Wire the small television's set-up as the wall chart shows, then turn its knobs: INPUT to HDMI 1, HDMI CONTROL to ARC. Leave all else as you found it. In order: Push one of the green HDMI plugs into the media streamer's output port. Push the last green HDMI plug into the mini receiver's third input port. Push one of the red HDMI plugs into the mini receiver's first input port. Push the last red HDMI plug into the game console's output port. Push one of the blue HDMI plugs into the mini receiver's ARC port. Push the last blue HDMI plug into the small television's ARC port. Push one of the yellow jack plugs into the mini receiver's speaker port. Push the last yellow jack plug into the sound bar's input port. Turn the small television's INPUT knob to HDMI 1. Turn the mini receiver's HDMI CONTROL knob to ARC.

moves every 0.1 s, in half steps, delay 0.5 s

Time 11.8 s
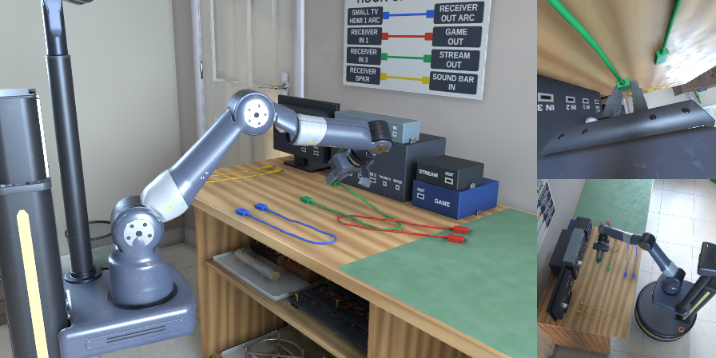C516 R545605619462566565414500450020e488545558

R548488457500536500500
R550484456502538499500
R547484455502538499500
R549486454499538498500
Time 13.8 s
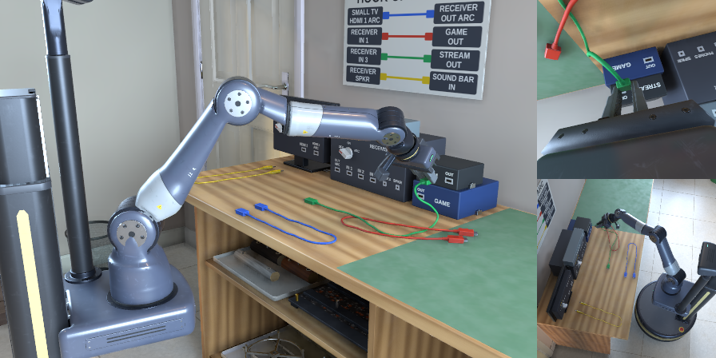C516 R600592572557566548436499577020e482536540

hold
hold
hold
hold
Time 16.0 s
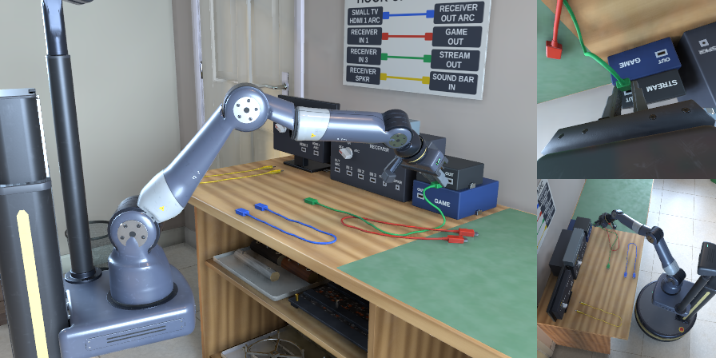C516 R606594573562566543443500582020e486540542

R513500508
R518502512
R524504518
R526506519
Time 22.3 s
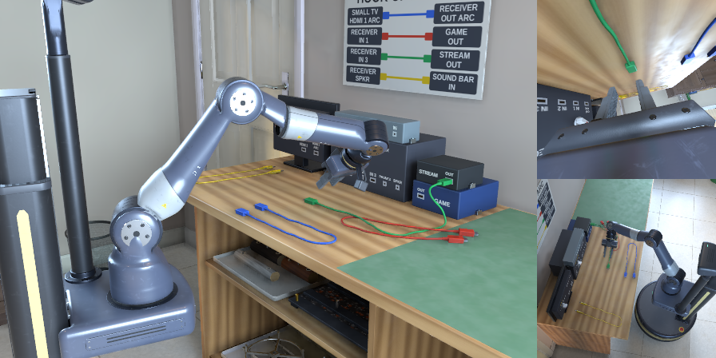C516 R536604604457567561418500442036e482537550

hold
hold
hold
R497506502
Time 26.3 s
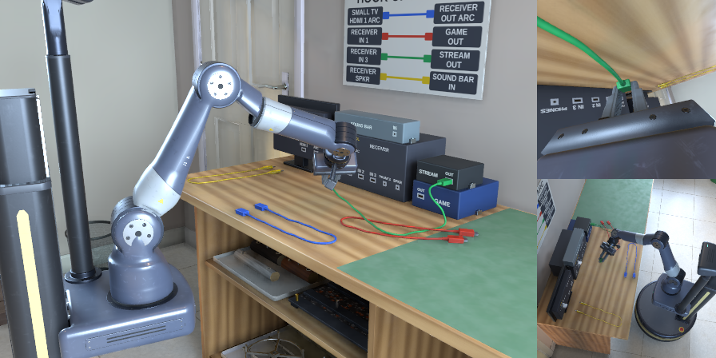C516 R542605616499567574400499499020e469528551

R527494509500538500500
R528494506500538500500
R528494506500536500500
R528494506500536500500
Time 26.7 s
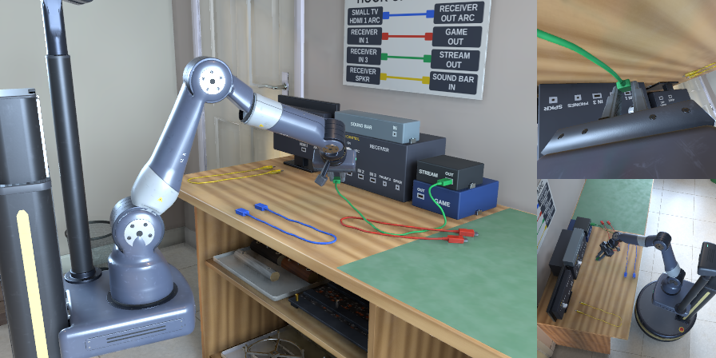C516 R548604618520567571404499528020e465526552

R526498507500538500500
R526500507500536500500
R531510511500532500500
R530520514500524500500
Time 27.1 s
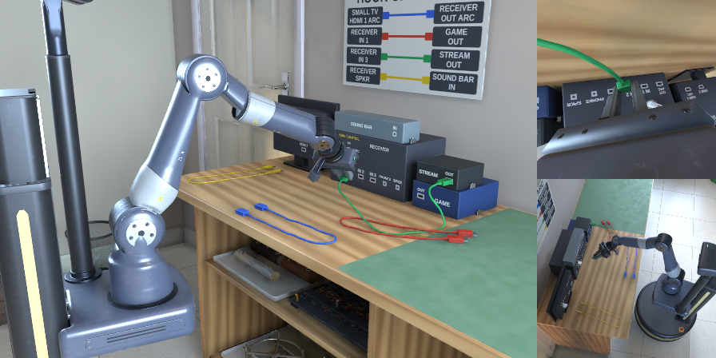C516 R554603620540567563416499554020e461524554

R526528514500514500500
R522524512502508499500
R513518508
R504506502500500500500
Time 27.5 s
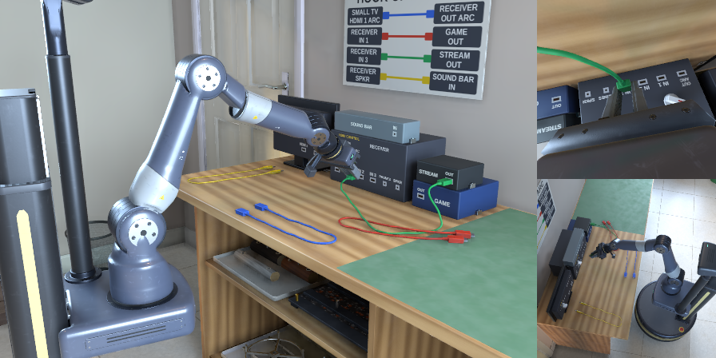C516 R561602622555567550433499574020e461525558

hold
hold
R499500498
hold
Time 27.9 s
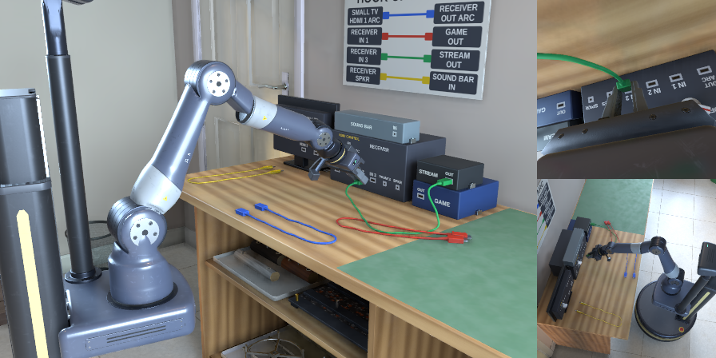C516 R567608625561567543443499582020e466529563

hold
hold
hold
R503496501
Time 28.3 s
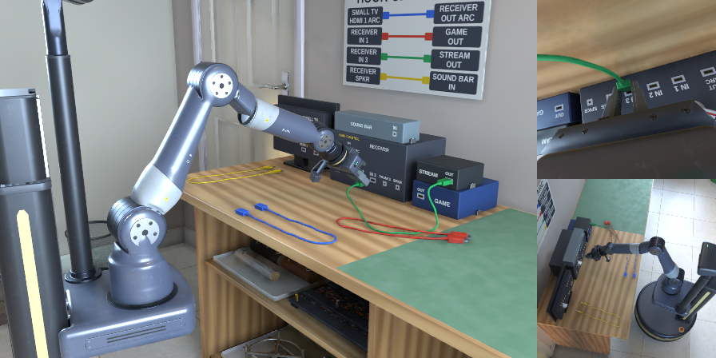C516 R567609626561567543443499582020e467529563

R507496503
R509496506
R513494508
R512494507
R510496505
R512498507
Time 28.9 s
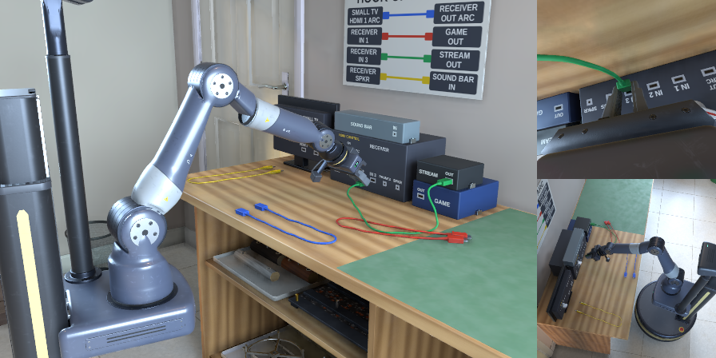C516 R568609626561567543443499582020e467530563

R514500510
R518500512
R524502515
R526504519
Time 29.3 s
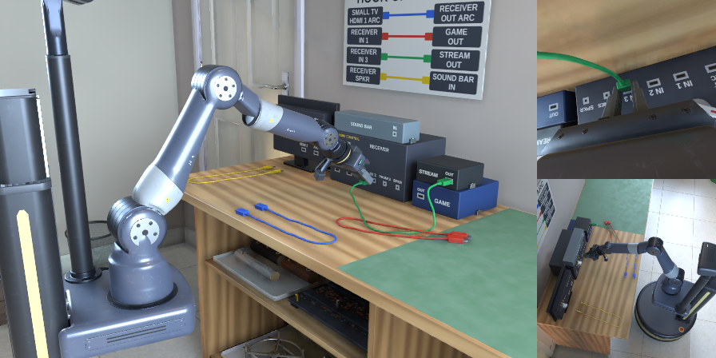C516 R571608628561567543443499582020e469531564

R529506519
R525506517
R524506515502500496500
hold
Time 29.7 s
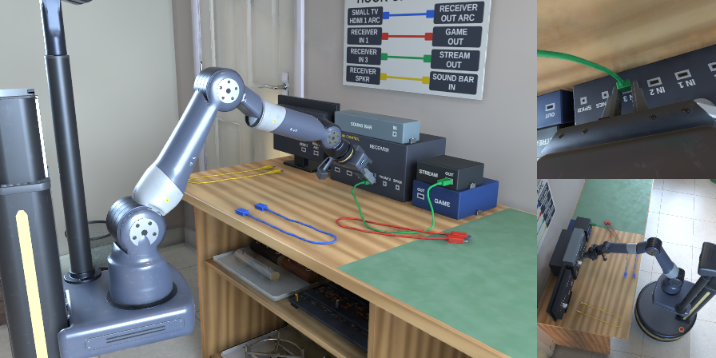C516 R572608629560568542443499582020e470533566

hold
R513502508
R504500502
R500498500
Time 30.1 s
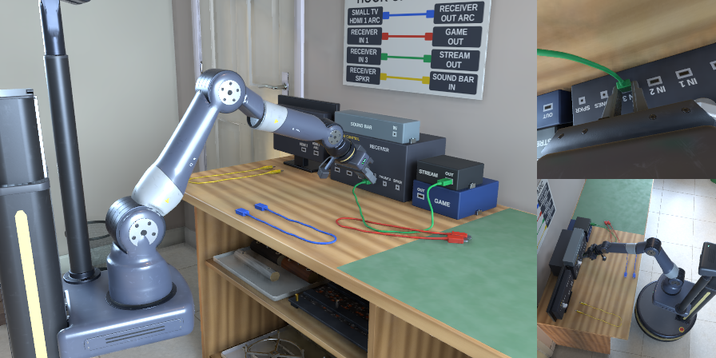C516 R573608630560568542443499582020e471534566

R499498498
R499498498
hold
hold
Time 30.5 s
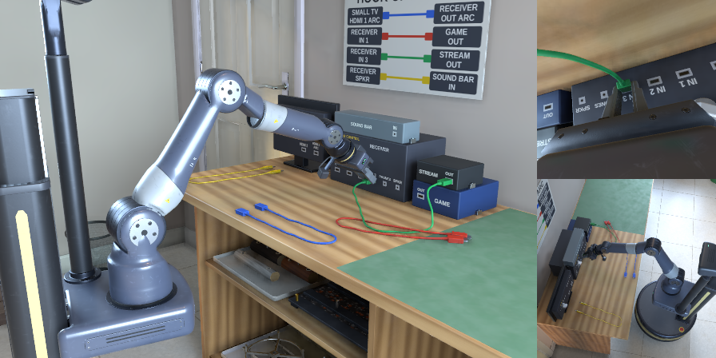C516 R573608630560568542443499582020e471534566

hold
hold
R495498496
hold
hold
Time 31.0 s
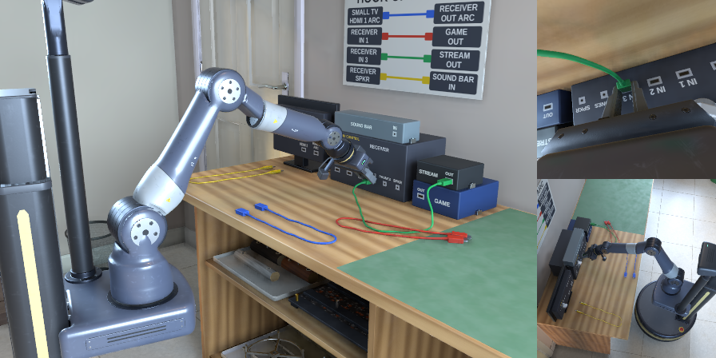C516 R573608630561567542443499582020e471533566

R495498496498500501513
hold
R498496497
hold
hold
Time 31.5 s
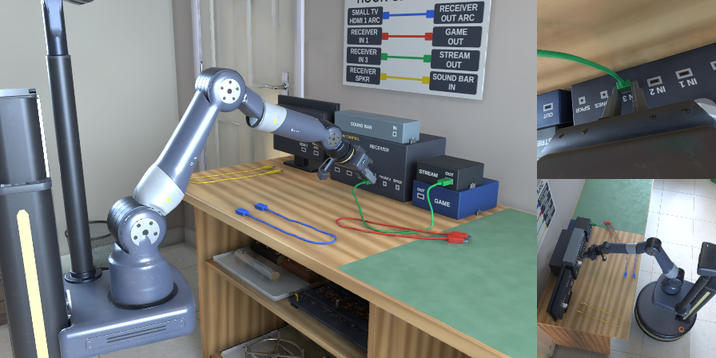C516 R573608630561567542443499582020e470533566

hold
hold
hold
R500498500
hold
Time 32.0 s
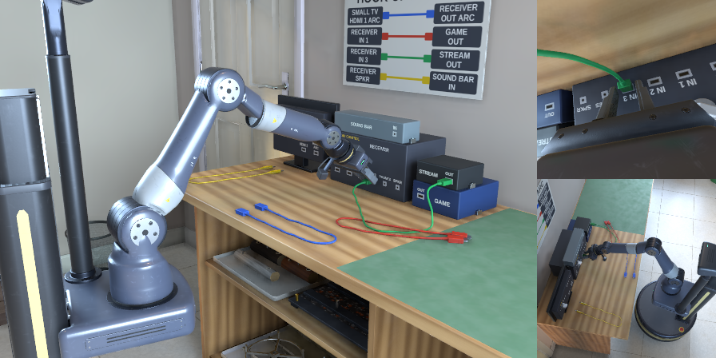C516 R573608629561567542443500582033e470533566

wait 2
R496498498
R493496493
R481490486
R469484475
R461482459
R457484442500500500511
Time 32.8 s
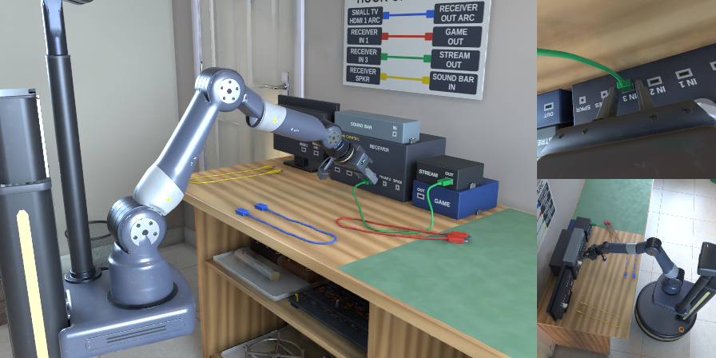C516 R573608629561567542443500582033e470533566

R458490425500502500500
R463496410501506502500
R466498403499510503500
R472498401498514504500
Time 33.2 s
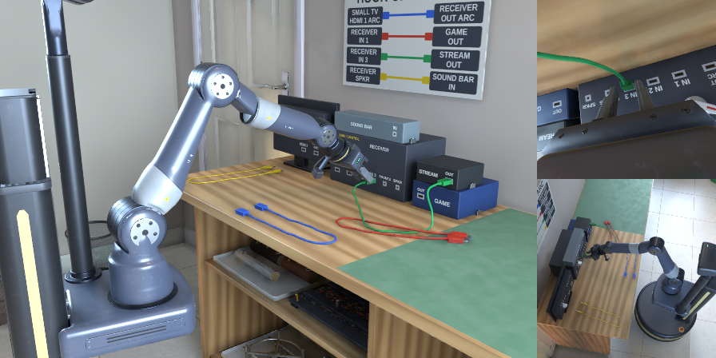C516 R568606625561567542443500582033e467530564

R491500406498516501500
R511500407498516501500
R534500409498516504500
R551500410498516504500
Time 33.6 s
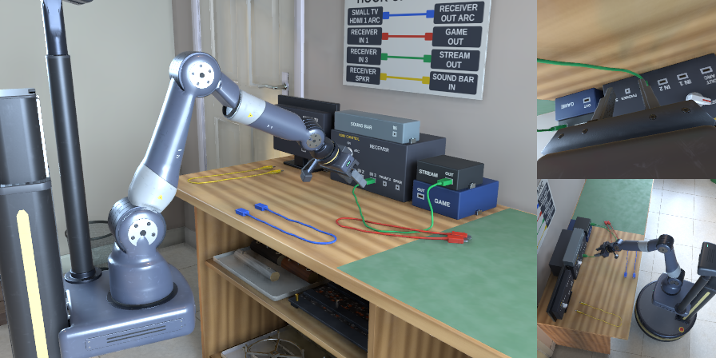C516 R560605608562567540446499584044e458523555

R558500412498516504500
R559498411499516503500
R559500411498516501500
R560500413497516502500
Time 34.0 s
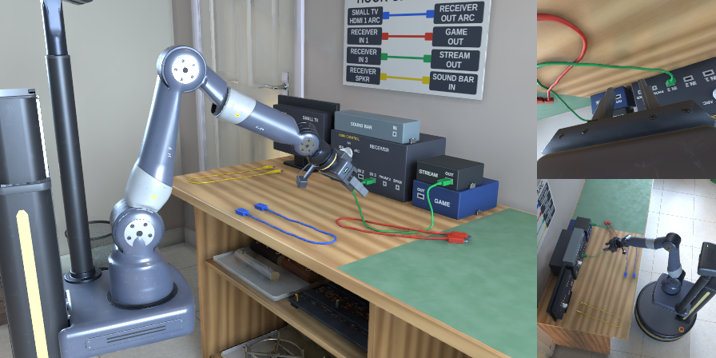C516 R559604587565569532456500590044e452519547

R561498417499516503500
R564498423499516503500
R574498438498516501500
R584500457498516501500
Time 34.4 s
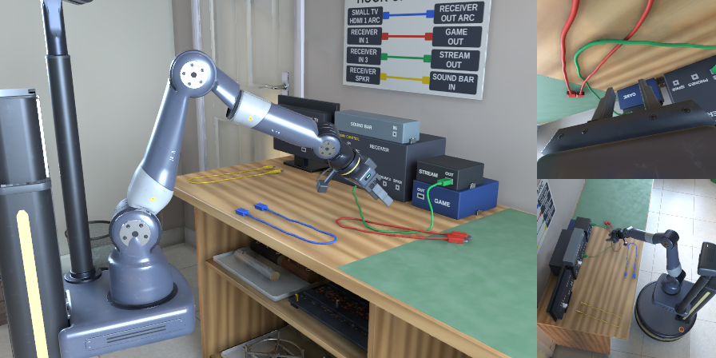C516 R572604568566571524467499594044e458521544

R591500474499514503500
R592498483499514503500
R579498486498514501500
R561496491500510500500
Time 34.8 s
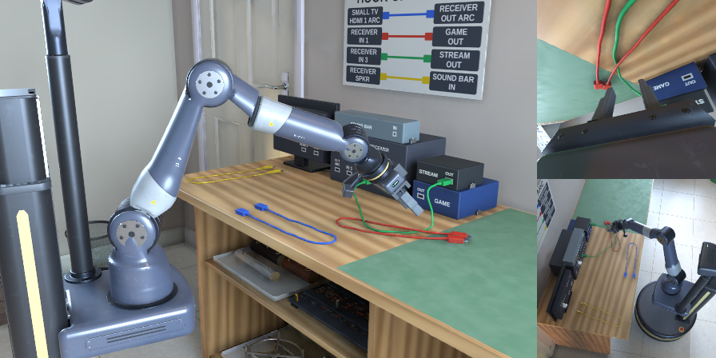C516 R587604550567573515478500598044e468526540

R536496496
R515496497499502498500
hold
R498498501
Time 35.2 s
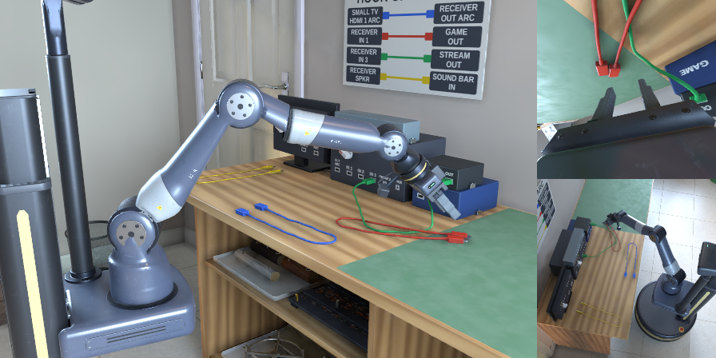C516 R607605545566574507489500599044e484537539

hold
hold
hold
hold
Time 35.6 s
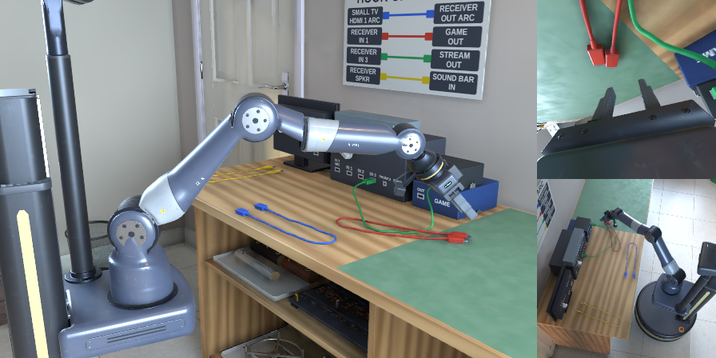C516 R614605544567574505493500600044e491545539

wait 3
R501504494501506502486
R506514487501512504500
R511532476499520510500
R512540471502528513500
R507542478500526512500
R500532493500518507500
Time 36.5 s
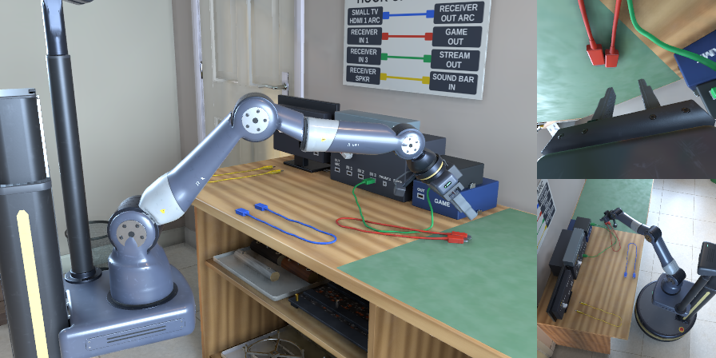C516 R614605544567574504493500600043e491545540

R497522502
R498512504
R499504510
R504500517
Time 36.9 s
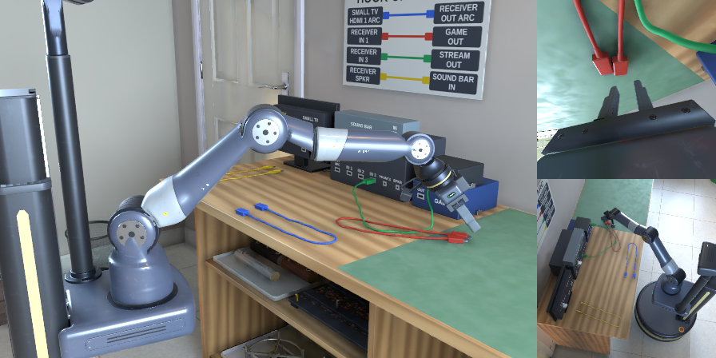C516 R616613539560580494510500599030e496551540

R504498521
R503498519
R503496515
R502498506
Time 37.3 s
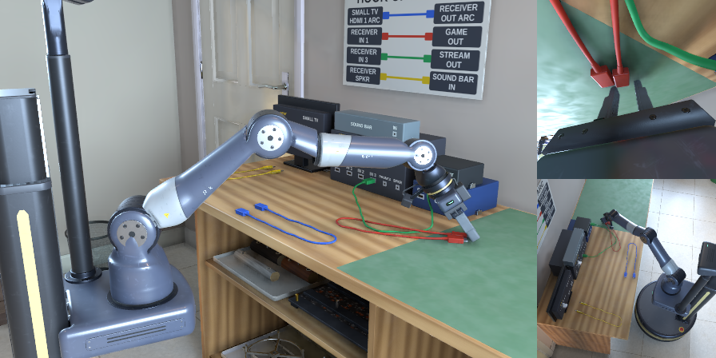C516 R616617540558581491516500599030e499555541

R499500503
hold
hold
hold
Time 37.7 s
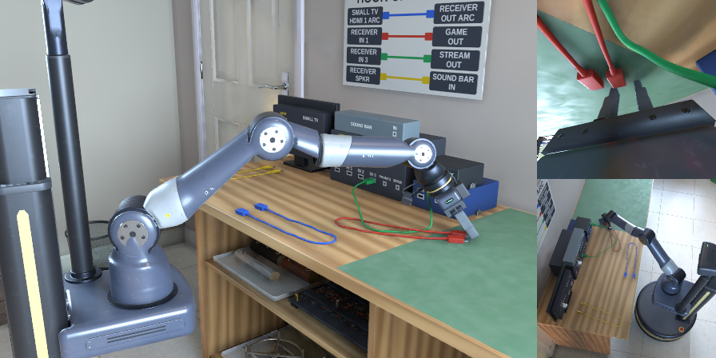C516 R617617544558581491515500599030e499556543

hold
R498496497
R497496492
R496498491
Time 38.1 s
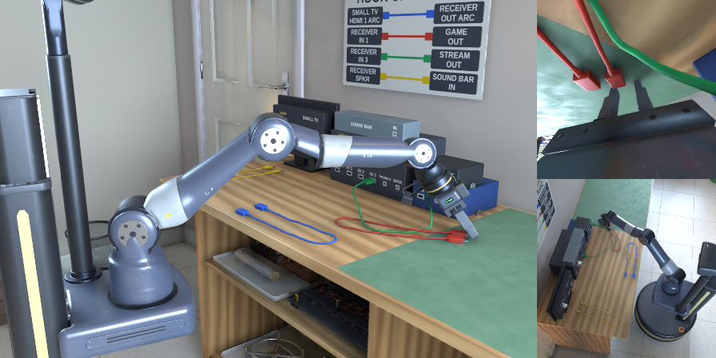C516 R618617545558581491515500599030e500557544

R493498493
R484498498501500497500
R478498503498500494500
R472496504497498492500
R470498505500498493500
R477498505501498494500
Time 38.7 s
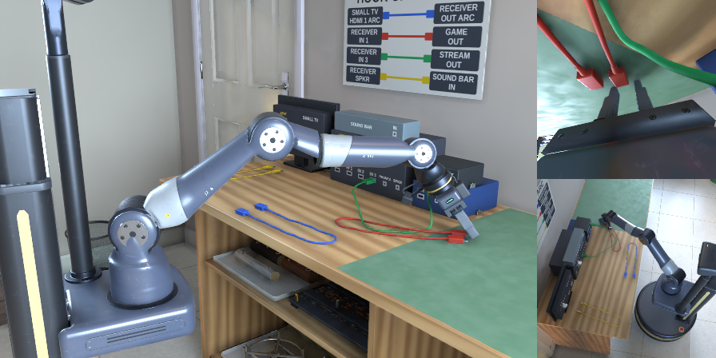C516 R617617543558581491515500599030e500556543

R486498504499500496500
R494498502499500498500
R496498501
hold
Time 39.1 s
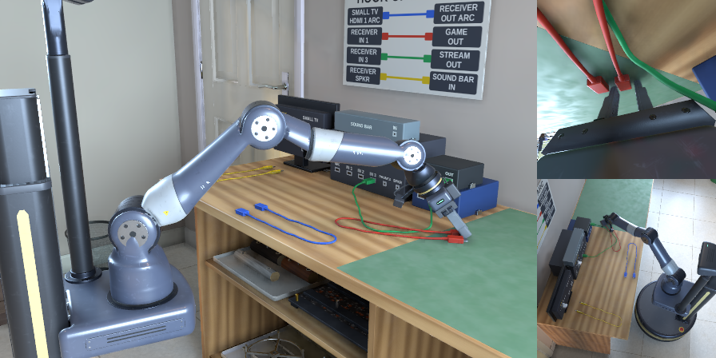C516 R612617544562578491515500599030e495550543

R499498498500500500470
hold
hold
hold
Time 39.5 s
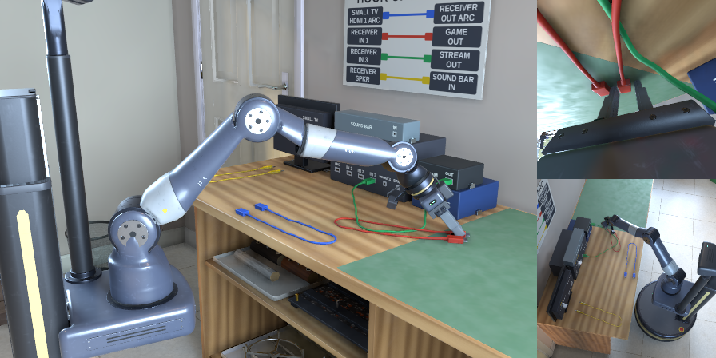C516 R610617545564577491514500599030e492546543

hold
hold
R497496499
R493492497
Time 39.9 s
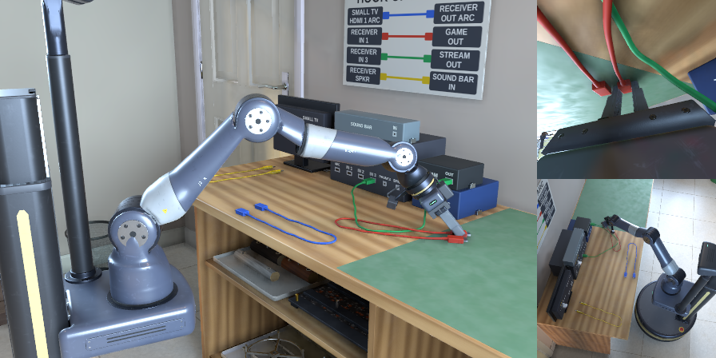C516 R610617544563577491514500599020e492546543

R486478493
R478466488500496500500
R466460489500492500500
R455456493500488500500
R439456509500486500500
R428464528500484500500
R425472546501484502500
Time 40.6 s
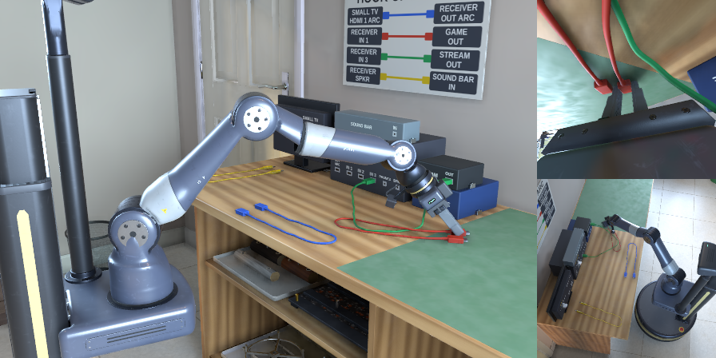C516 R609615544564577491514500599020e490544543

R426478558501484502500
R433484572500482500500
R442490583500482500500
R449492590501484502500
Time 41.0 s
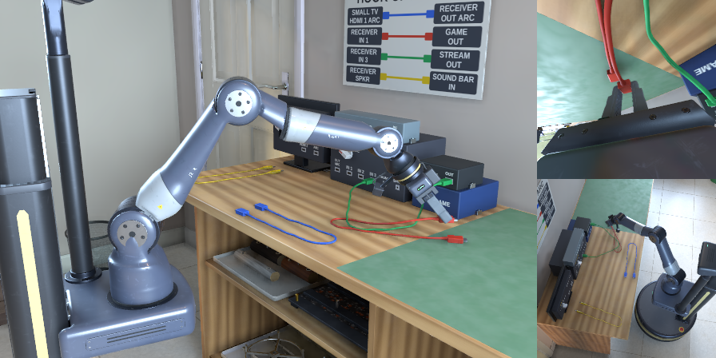C516 R599606543564577496506500600020e480535541

R452494595501484502500
R456496593500484500500
R457496595500482500500
R460498596501482502500
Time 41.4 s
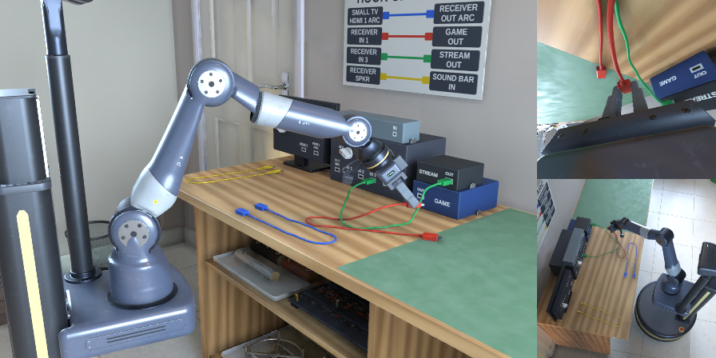C516 R583601556564576504493500600020e467526543

R462500599503482501500
R463500598502484499500
R463500598500484500500
R463500601500482500500
